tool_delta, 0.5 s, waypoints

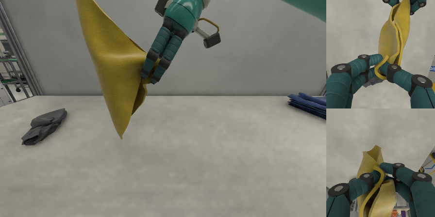R -27 41 258, -51 86 0, 1 0 -100, 0, tips 0 -5 141, 12 6 144, -12 7 144. L -133 -116 290, 2 99 14, 1 14 -99, 0, tips 0 5 142, 12 -5 144, -12 -7 145. Base. Head 0 25. Camera 1059, 0 42 91, 100 0 0

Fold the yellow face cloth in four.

R511492468499494500500t500520487i500483491m500483491 L499501508500503500500t500478486i500517491m500520489 B500500500
